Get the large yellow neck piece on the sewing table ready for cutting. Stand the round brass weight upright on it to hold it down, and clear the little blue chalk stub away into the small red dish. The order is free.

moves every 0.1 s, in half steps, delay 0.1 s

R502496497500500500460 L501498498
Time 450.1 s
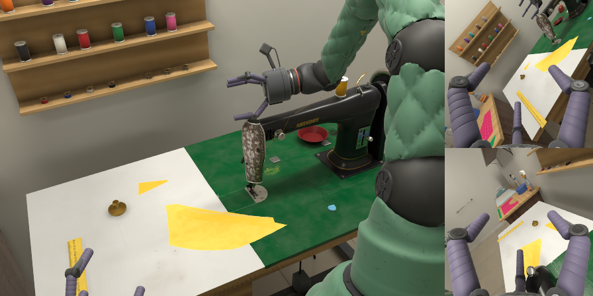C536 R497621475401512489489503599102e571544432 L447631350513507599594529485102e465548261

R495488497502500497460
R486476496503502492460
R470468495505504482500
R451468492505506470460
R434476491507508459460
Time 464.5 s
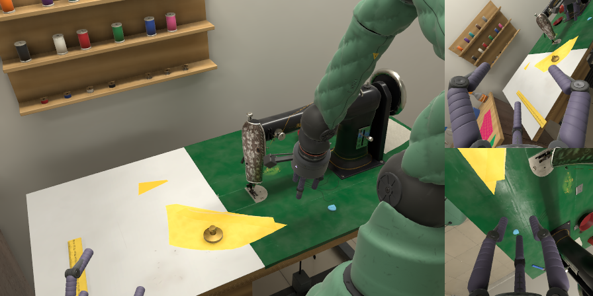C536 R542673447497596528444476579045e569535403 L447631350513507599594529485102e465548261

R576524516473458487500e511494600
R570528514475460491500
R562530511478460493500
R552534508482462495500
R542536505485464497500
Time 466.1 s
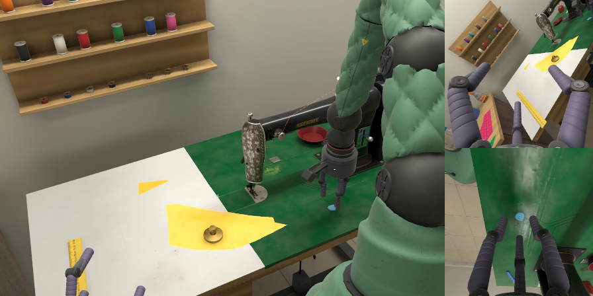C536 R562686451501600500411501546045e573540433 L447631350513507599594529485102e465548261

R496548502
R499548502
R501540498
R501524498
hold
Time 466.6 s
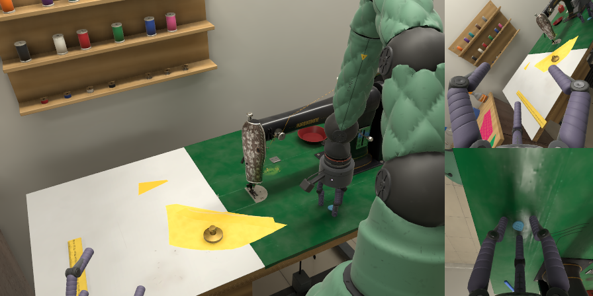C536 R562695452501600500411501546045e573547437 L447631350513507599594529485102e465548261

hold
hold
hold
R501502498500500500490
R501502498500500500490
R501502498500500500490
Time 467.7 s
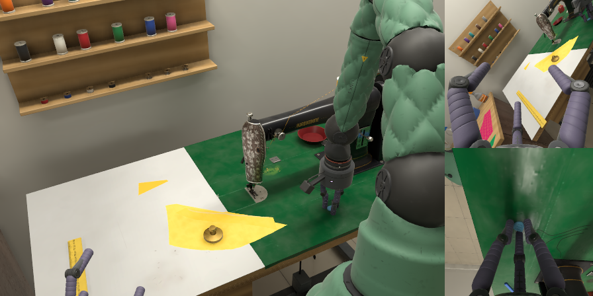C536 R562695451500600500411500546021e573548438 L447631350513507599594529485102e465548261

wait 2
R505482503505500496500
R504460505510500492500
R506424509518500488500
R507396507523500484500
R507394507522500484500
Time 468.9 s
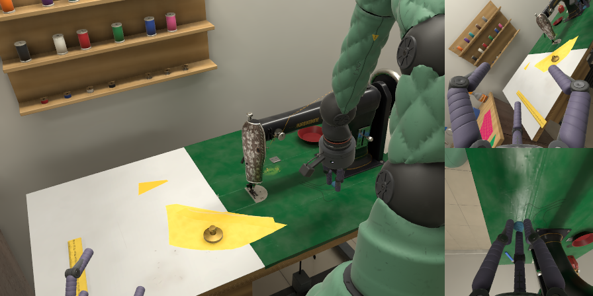C536 R563675454512598515411504546021e571533421 L447631350513507599594529485102e465548261

hold
hold
R503480502504500498500
R503460507509500494500
R503426514516500489500
R503396521524500485500
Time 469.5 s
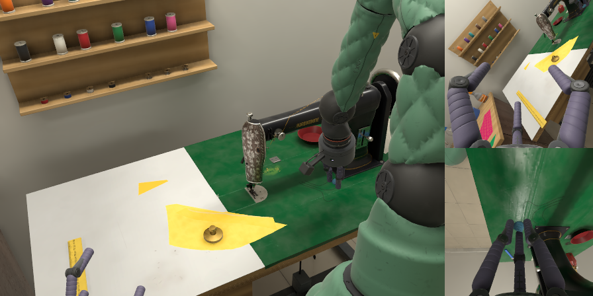C536 R563673454514598517411504546021e571531419 L447631350513507599594529485102e465548261

R502372530528500482500
R498360539529500481500
R491358551529500481500
R483360560528498482500
R473368575529498485500
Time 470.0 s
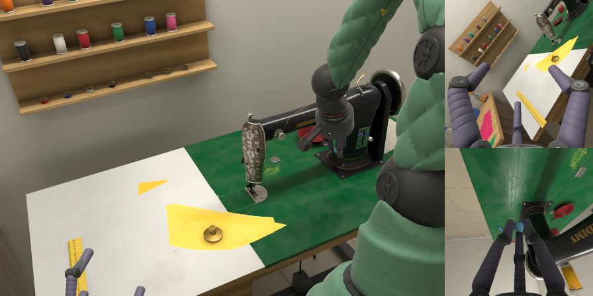C536 R563651461524591534412506547021e573520403 L447631350513507599594529485102e465548261

R465378587525498487500
R455394602523498491500
R451412613519498493500
R449440624516498494500
R450468632514500493500
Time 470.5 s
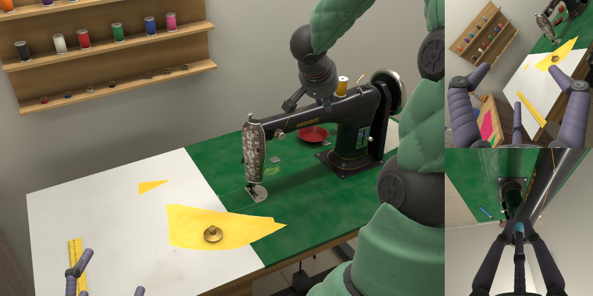C536 R556628478531582548412506547021e574516399 L447631350513507599594529485102e465548261

R457502637512500493500
R465532635508500491500
R478564626505500492500
R487586616502500489500
R498604603498502492500
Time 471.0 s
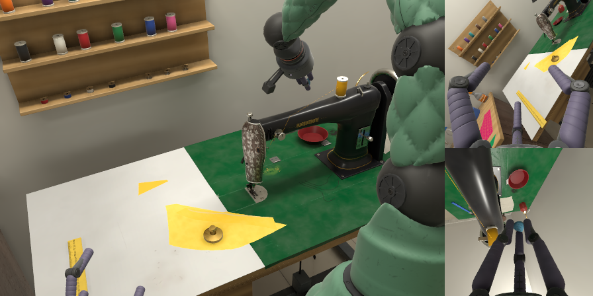C536 R548629504535577553412508547021e564525416 L447631350513507599594529485102e465548261

R506616590495502492500
R515626576493504493500
R523634565487504494500
R530638553483504496500
R537640543479504499500
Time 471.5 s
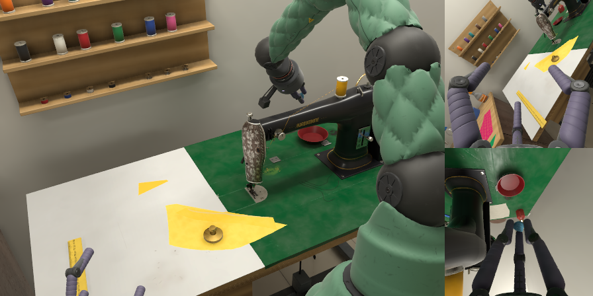C536 R549651522541577548414515549021e556545436 L447631350513508599594529485102e465548261

R542638534476504501500
R545630527475504503500
R542606520476504504500
R534576514482502502500
R522542510
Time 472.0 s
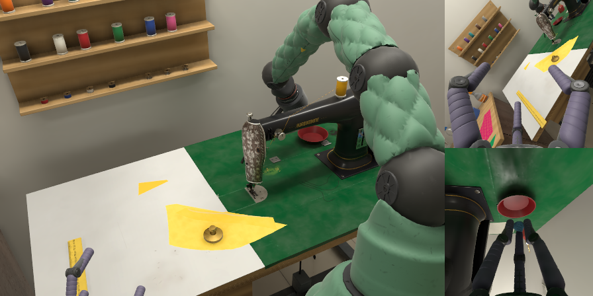C536 R557679530542584533416523549021e555570450 L447631351513508599594529485102e465548261

R512518503494500501500
hold
hold
hold
hold
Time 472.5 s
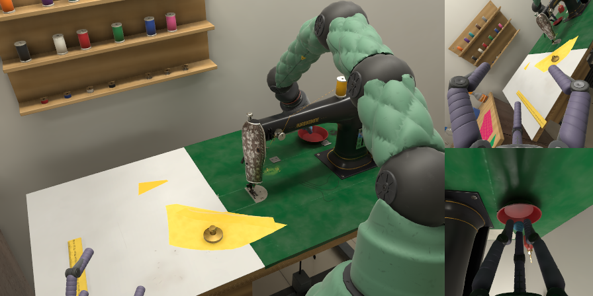C536 R558683531542586530416525548021e555573451 L447631350513507599594529485102e465548261

R504506500
R507516504
R512530508
R517540511
R517540511
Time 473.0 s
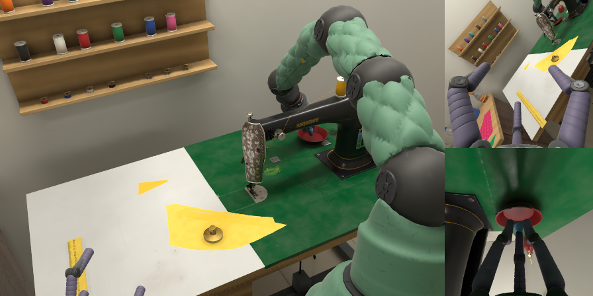C536 R559686532542586529416525548021e555575451 L447631350513507599594529485102e465548261

R516534508
R509520504
hold
hold
R501498498
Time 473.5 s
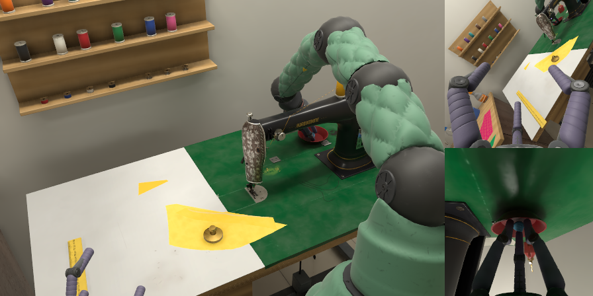C536 R562692534542586530416525548021e556581453 L447631350513507599594529485102e465548261

hold
hold
hold
R501496498502500501510
R501496498502500501509
hold
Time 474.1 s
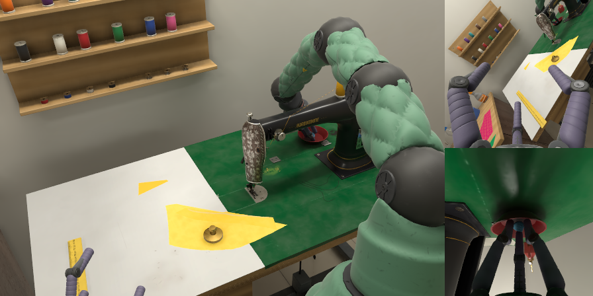C536 R562692534542586530416525548021e556581453 L447631350513507599594529485102e465548261

R502496497500500500500
hold
hold
hold
hold
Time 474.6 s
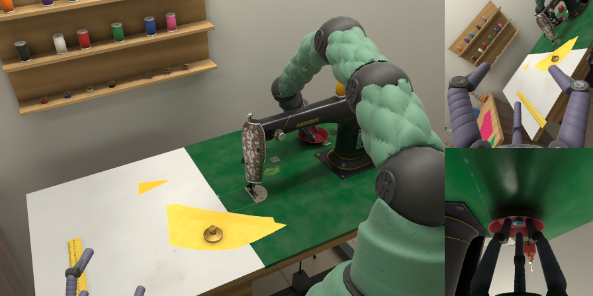C536 R562692534542586530416524548030e556581453 L447631350513507599594529485102e465548261

R499484497500500500540
R498466496500500500540
R491434492500500500540
R483406486500500500540
R474386478500500500540
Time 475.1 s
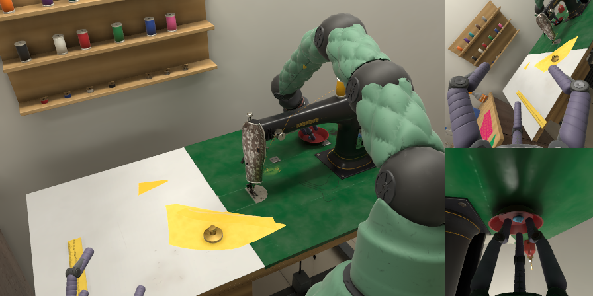C536 R561689533542586530416525548032e556578452 L447631351513507599594529485102e465548261

R468378472500500500529
R463378469
R460386467
R466406471
R474430478
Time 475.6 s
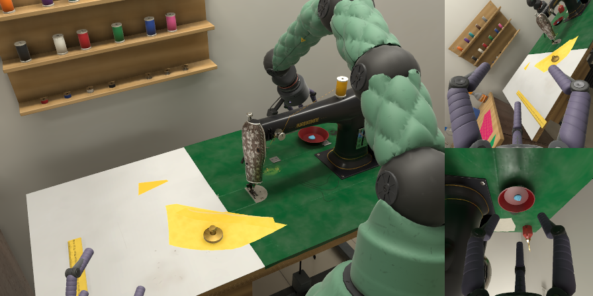C536 R555667529542586530416524548074e555561446 L447631350513507599594529485102e465548261

R485456486
hold
hold
hold
R499494497
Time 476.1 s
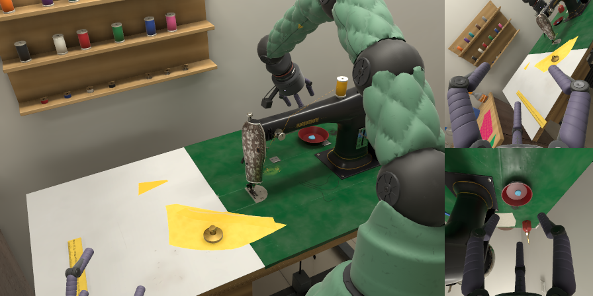C536 R551658526542586530416524548074e555555443 L447631350513507599594529485102e465548261

hold
hold
hold
hold
R499496497
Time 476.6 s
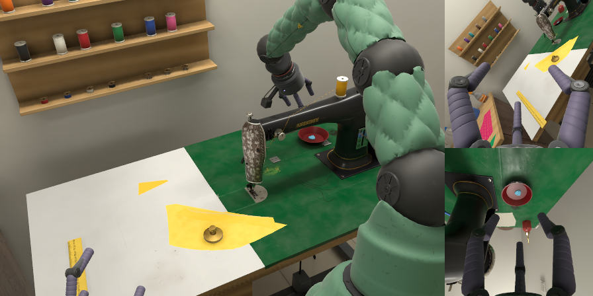C536 R551658526542586530416525548074e555555443 L447631350513507599594529485102e465548261

hold
hold
hold
hold
hold
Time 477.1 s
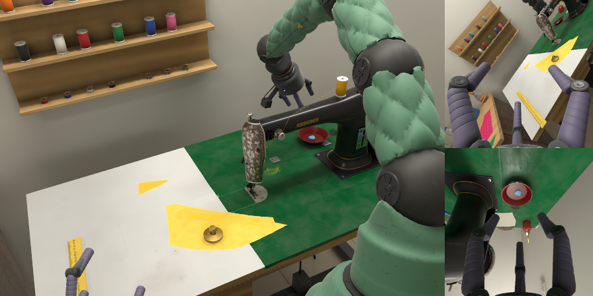C536 R551658526542586530416525548074e555555443 L447631350513507599594529485102e465548261

done
